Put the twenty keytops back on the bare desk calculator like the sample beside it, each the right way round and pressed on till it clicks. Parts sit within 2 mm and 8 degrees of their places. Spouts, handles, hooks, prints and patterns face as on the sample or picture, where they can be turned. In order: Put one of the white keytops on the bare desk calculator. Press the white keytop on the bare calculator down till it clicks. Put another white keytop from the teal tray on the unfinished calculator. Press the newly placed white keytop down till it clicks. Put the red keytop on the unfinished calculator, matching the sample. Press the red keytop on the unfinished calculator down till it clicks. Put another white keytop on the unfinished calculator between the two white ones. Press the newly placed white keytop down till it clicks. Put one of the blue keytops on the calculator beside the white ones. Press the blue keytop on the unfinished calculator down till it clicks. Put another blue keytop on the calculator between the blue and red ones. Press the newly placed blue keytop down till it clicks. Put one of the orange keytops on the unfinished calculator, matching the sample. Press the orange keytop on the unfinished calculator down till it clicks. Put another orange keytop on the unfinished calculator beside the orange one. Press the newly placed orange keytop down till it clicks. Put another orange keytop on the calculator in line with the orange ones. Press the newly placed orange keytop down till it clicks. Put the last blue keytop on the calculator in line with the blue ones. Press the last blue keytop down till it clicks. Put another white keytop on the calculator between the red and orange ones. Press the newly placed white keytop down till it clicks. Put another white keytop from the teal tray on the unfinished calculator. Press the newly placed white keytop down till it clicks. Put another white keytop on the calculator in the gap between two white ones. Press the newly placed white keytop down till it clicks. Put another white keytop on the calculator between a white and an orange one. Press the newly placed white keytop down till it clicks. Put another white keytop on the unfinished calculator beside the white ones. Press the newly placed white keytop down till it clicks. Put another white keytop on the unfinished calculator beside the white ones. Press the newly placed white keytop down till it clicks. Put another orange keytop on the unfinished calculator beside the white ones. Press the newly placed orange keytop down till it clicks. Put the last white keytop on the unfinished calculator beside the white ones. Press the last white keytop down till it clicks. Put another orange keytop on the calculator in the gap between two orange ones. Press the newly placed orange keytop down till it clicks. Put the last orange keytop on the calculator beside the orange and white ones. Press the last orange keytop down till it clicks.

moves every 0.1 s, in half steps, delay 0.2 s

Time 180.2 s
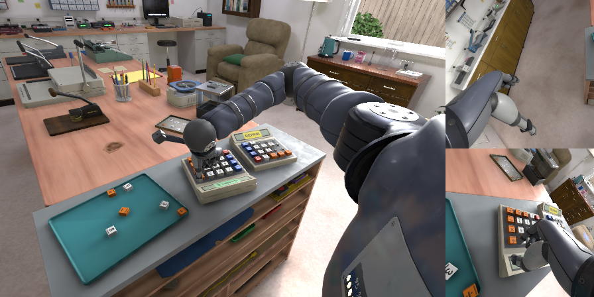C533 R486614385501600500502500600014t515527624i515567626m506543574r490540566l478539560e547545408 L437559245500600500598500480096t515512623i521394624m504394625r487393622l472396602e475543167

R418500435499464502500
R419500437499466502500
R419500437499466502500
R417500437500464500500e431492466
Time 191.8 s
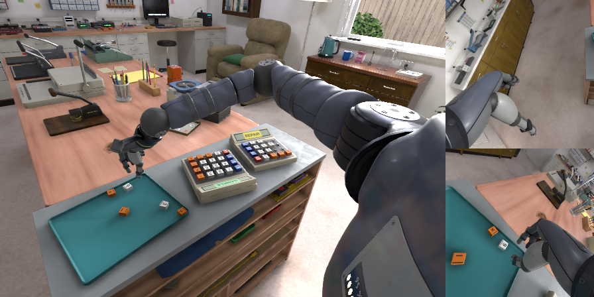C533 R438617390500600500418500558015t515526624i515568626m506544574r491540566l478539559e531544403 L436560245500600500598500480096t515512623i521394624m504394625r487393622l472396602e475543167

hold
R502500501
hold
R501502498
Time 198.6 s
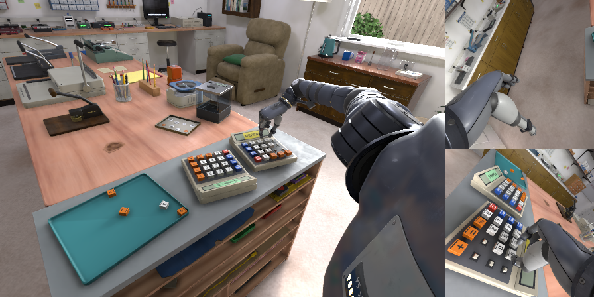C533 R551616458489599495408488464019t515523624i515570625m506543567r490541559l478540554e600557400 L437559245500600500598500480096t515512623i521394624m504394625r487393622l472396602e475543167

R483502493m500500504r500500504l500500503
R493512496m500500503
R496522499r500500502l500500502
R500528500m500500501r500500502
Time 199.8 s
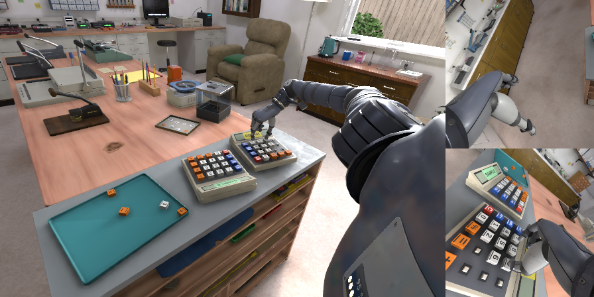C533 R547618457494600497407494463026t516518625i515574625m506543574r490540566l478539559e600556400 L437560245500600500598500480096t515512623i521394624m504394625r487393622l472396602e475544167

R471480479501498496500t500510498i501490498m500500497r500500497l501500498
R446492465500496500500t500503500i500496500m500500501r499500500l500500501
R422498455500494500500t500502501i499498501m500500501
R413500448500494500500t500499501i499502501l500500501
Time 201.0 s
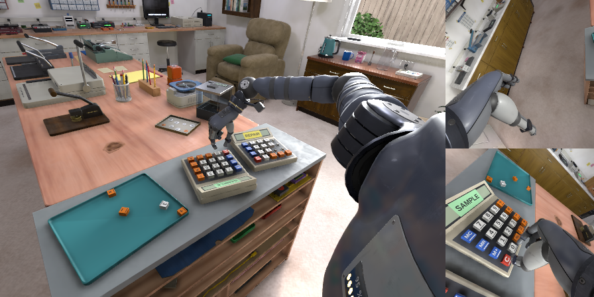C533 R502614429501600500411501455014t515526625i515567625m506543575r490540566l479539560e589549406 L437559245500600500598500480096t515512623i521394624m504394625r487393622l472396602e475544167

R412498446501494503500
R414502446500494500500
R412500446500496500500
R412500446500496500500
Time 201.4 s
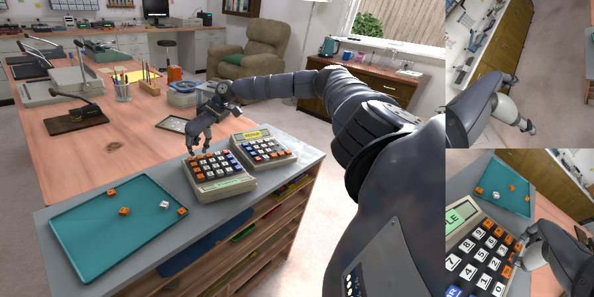C533 R483614417500600500413500451014t515526624i515567625m506543575r490540566l479539560e575545409 L437559245500600500598500480096t515512623i521394624m504394625r487393622l472396602e475544167

R412498446499494502500
R414498446499494502500
R414500446502496501500
R412500446502496501500e414488486
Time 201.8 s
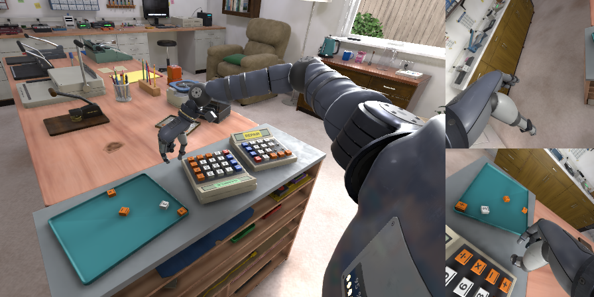C533 R464614406500600500415500448014t515526624i515567625m506543575r490540566l479539560e557541410 L437559245500600500598500480096t515512623i521394624m504394625r487393622l472396602e475544167

R412500446499494502500e410488480
R412502446499494502500
R414506446500494500500
R414510446
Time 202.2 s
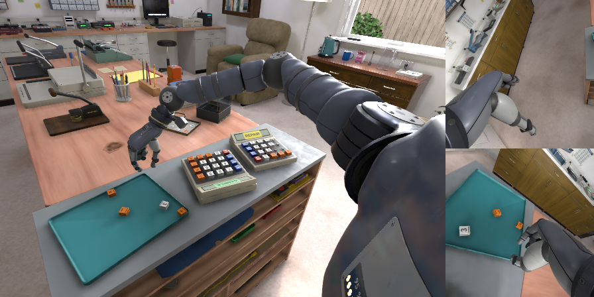C533 R445614394500600500417500444014t515526624i515567625m506543575r490540566l479539560e537539405 L437559245500600500598500480096t515512623i521394624m504394625r487393622l472396602e475544167

R416514447500496500500
R437516460501496503500
R461516476501496503500
R484508491
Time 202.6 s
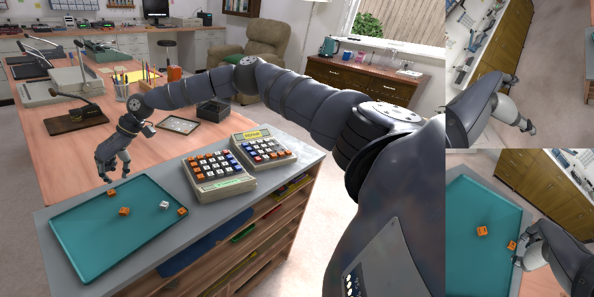C533 R427618383500600500419501441014t515526624i515567625m506543575r490540566l479539560e520543397 L436560245500600500598500480096t515512623i521394624m504394625r487393622l472396602e475544167

hold
hold
hold
R500512500e494500498
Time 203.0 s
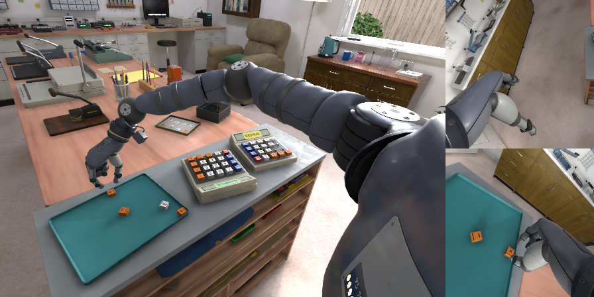C533 R426618382500600500419500441014t515526624i515567625m506543575r490540566l479539560e518544396 L437559245500600500598500480096t515512623i521394624m504394625r487393622l472396602e475544167

R499526502
R499534502
R500536500
R500528500
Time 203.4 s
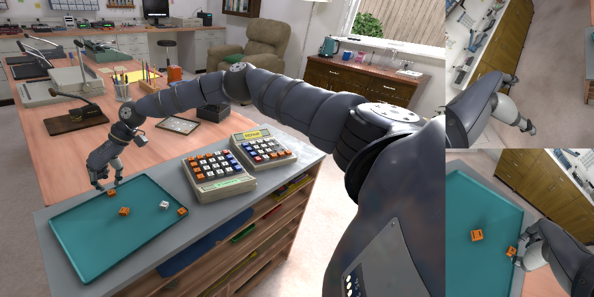C533 R425624382500600500419500441014t515526624i515567625m506543575r490540566l479539560e516546395 L437559245500600500598500480096t515512623i521394624m504394625r487393622l472396602e475544167

R502518501t500504500i500497500
R500510500t500505500i500496500
R500504500t500505500
Rt500504500i500496500
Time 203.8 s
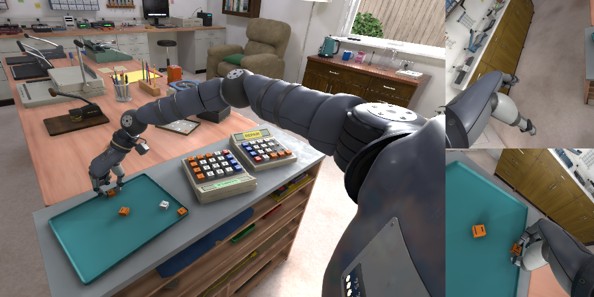C533 R425628382500600500419500441010t515529624i515565625m506543575r490540566l479539560e516549395 L437559245500600500598500480096t515512623i521394624m504394625r487393622l472396602e475544167

Rt500499500i499500500
R500498500t500505499i500495499m500500499r500500499l500500499
R500492500500502500500t501510497i502490497m500500497r500500497l500500497
R500478500500508500500t501514496i502486496l501500497
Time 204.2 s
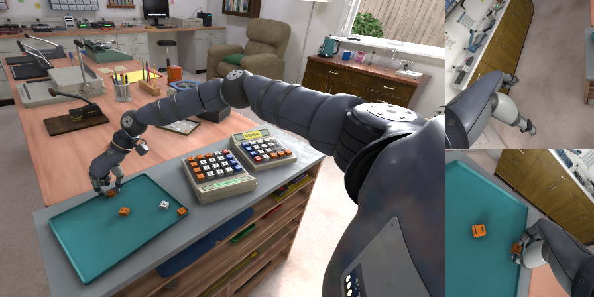C533 R425628382500600500419500441007t515531624i515564625m507543574r490540566l479539559e516549395 L437559245500600500598500480096t515512623i521394624m504394625r487393622l472396602e475544167

R502466501500516500500m500500497r500500497
R513456506500522500500t501514496i502486496m500500497r500500497l501501497
R529450515500528500500i502487496m500500497
R554456529500530500500m500500497r500500497e572458537
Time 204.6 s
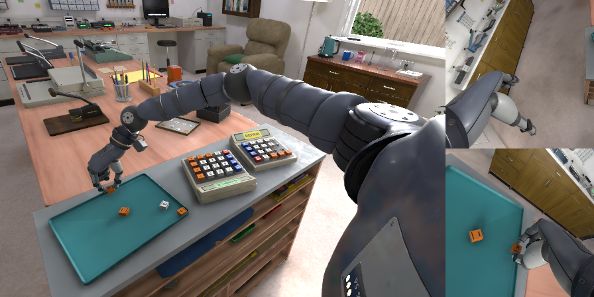C533 R426621383500600500414500450006t515532624i515562625m507543571r490540562l479539556e519543397 L437559245500600500598500480096t515512623i521394624m504394625r487393622l472396602e475544167

R578468539498528499500m500500497r500500497l500500498e597480545
R589484544498528499500e604500543
R588494546500530500500m500500497r500501497l500500498e605510534
R586500546501530498500e603512526
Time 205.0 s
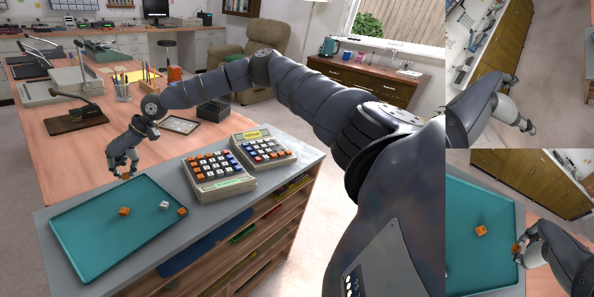C533 R441614390500600500405500470006t515532624i515562625m507544567r490540559l479540553e538538406 L437559245500600500598500480096t515512623i521394624m504394625r487393622l472396602e475544167

R587500544501530498500m500500497l500501498e601518519
R588500546501530498500e601522512
R588500546500530500500m500501498r500501499
R588500546500528500500
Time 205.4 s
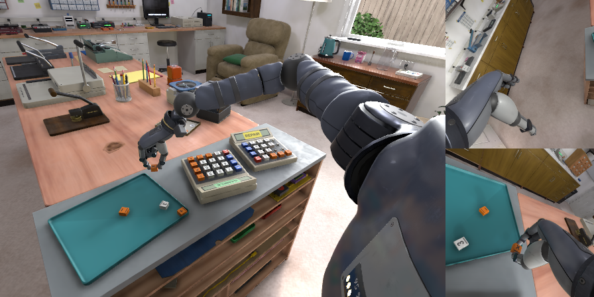C533 R460614400500600500400500492006t515532624i515562625m507544564r490541557l478541551e560542410 L437559245500600500598500480096t515512623i521394624m504394625r487393622l472396602e475544167

R586498546500528500500
R586498546499530497500r499502499l500501500
R587500544499530497500
R589502544500528500500
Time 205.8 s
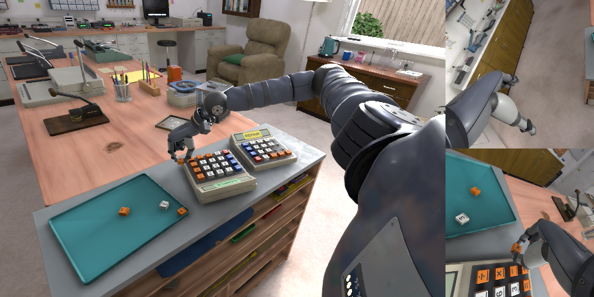C533 R482614411500600500401500517006t515532624i515562625m507545563r490542556l478542551e581547408 L437559245500600500598500480096t515512623i521394624m504394625r487393622l472396602e475544167

R588500546500528500500e583528467
R588500546501528498500
R587500544501530498500
R587502544501530498500
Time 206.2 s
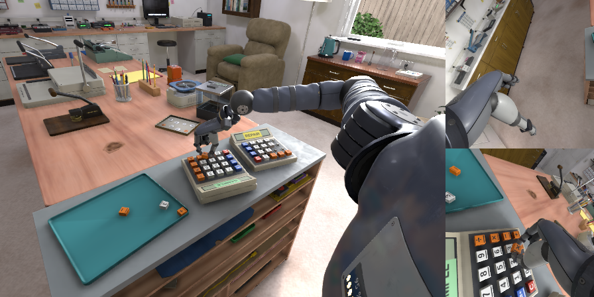C533 R499614420500600500406500535006t515532624i515562625m507545563r490543556l478542551e600552401 L437559245500600500598500480096t515512623i521394624m504394625r487393622l472396602e475544167

R586500546500528500500
R588500546500528500500e557514457
R588498546500530500500e553514456
R586498546500530500500e547510458
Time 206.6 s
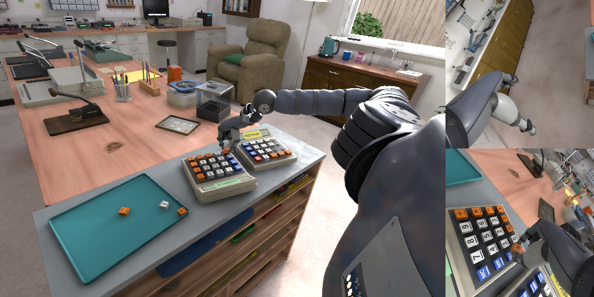C533 R518614430500600500416500555006t515532624i515562625m507545563r490543556l478542551e614554392 L437559245500600500598500480096t515512623i521394624m504394625r487393622l472396602e475544167

R586500546501528498500e542506460
R586500546501528498500e537504463
R586500546500530500500e532500466
R588500546500530500500e530504465
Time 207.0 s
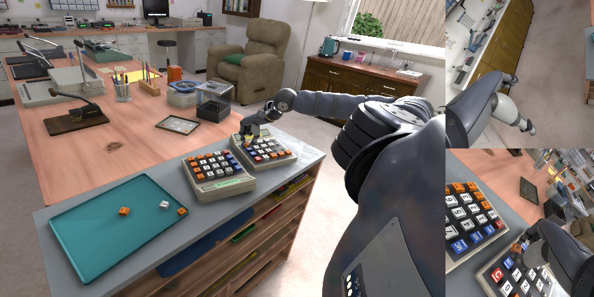C533 R539614441500600500432500574006t515532624i515562625m507545563r490543556l478542551e623556383 L437559245500600500598500480096t515512623i521394624m504394625r487393622l472396602e475544167

R589500544500530500500
R587500544501530498500
R583500542501528498500
R563500532500524500500
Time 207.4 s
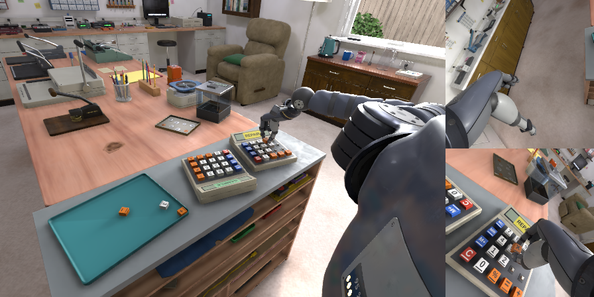C533 R556614449500600500448500586006t515532624i515562625m507545563r490543556l478542551e629556376 L437559245500600500598500480096t515512623i521394624m504394625r487393622l472396602e475544167

R538500520500518500500e505508491
R518500510501510498500
hold
hold
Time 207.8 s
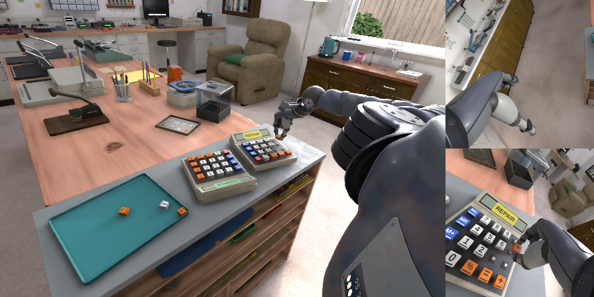C533 R566614454500600500460500592006t515532624i515562625m507545563r490543556l478542551e630557374 L437559245500600500598500480096t515512623i521394624m504394625r487393622l472396602e475544167

hold
hold
R498512499500502500500
R498524499499504502500
R500526500
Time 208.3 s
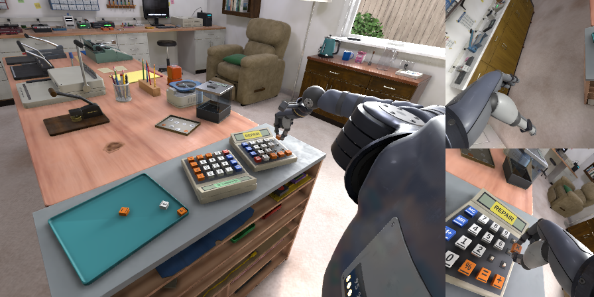C533 R566614454501600500461500592006t515532624i515562625m507545563r490543556l478542551e630557374 L437559245500600500598500480096t515512623i521394624m504394625r487393622l472396602e475544167

R502522501
R503520499
R500516500t501510497i502490497
R500510500t500504499i500497499
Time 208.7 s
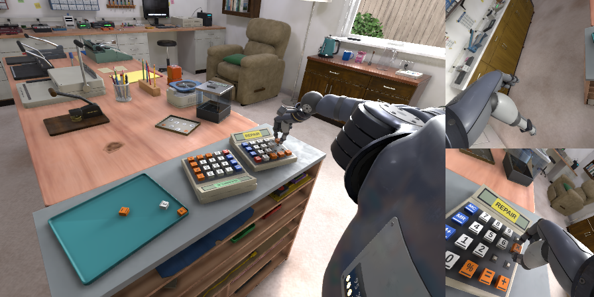C533 R566619454500600500462500593006t515532624i515562625m507545563r490543556l478542551e630559374 L437559245500600500598500480096t515512623i521394624m504394625r487393622l472396602e475544167

Rt500499500i500501500
Rt500498500i500502500
R500496500t500497500i500503500
R500488500t500497500i500503500
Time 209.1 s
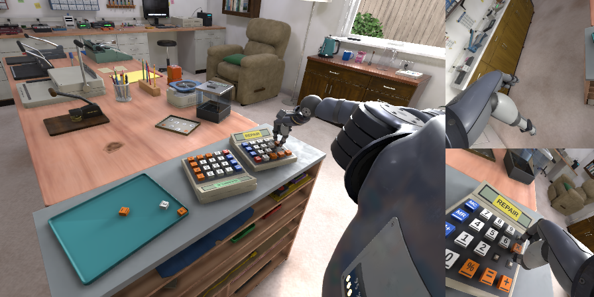C533 R566621454500600500462500593009t515530624i515564625m507545563r490543556l478542551e630559374 L437559245500600500598500480096t515512623i521394624m504394625r487393622l472396602e475544167

R499482502502500501500t500497500i500502500m500500501
R499480510506500502500m500499505r500499502l500500503
R496482520511500504500t500496500i500503500m500500506r500498506l501498505
R492486527513500504500t500488500i500511500m499500506r500498504l501497506
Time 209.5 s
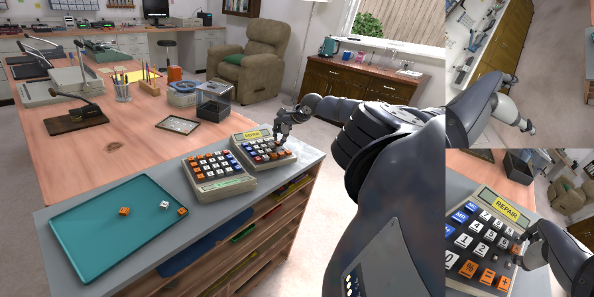C533 R566619455499600501462499593013t515527624i515567625m507545563r490543556l478542551e630558374 L437559245500600500598500480096t515512623i521394624m504394625r487393622l472396602e475544167

R489492528513500506500m499500504r500498506l500499503
R490496524509500505500m500499505r500499505l500500502
R493502517506500502500l500500502e492514506
R496510507m500500503
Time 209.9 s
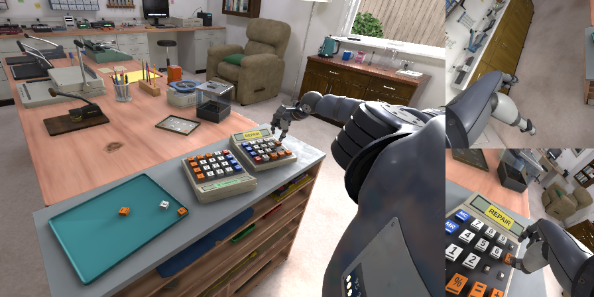C533 R564616461496599510462489592028t515517624i515577625m506544570r490540562l478540557e629560375 L437559245500600500598500480096t515512623i521394624m504394625r487393622l472396602e475544167

R497520501r500500501
R500528500l501500501
R502536501
R503540503
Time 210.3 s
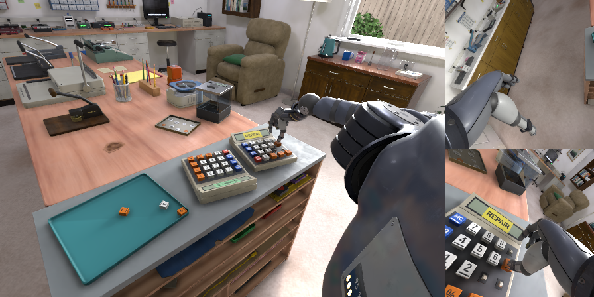C533 R563617462495599512462488592031t514515624i515578625m506544574r490540566l478540558e628562376 L437559245500600500598500480096t515512623i521394624m504394625r487393622l472396602e475544167

R505540504500502500500t503499501l500499501
R507526504
R506510506498502499500t504503501i500496500
R503494509489502495500t502509501i500489500
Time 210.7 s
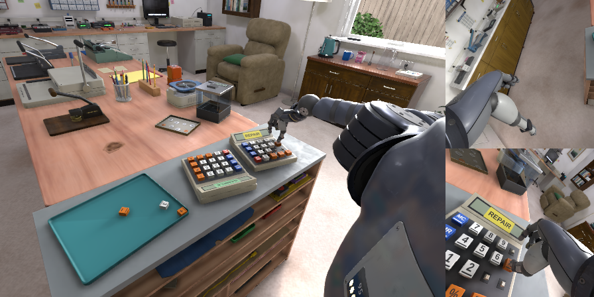C533 R563618462495599511462488592029t513517623i515578625m506544574r490540566l479539559e628562376 L437560244500600501598500480096t515512623i521394624m504394625r487393622l472396602e475544167

R498480506481502492500t501503500i500496499l501500499
R488474492487502494500t501509499i501491499m500500497r500501498l501501498
R476480476496506499500t501514497i502487497r500500497l501500497
R453490454500512500500t500503500i500497500m500500501r500500501l500500501e497506501
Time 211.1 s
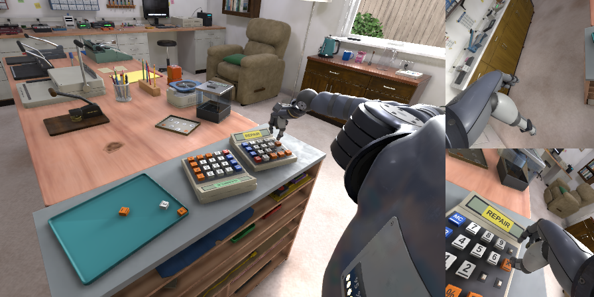C533 R563616462500600500463499593020t515522624i515571625m506544574r490540566l479539559e625556380 L437559245500600500598500480096t515512623i521394624m504394625r487393622l472396602e475544167

R433498438500514500500t499497501i499503501e492512506
R425500431500514500500t499500500i499500500m500500501r500500501l500500501e486512512
R424500428500514500500t500499501i499501501m500500501r500500501l500500501e479508521
R424500428500514500500t500504499i500497499m500500499r500500499l500500499e470504530
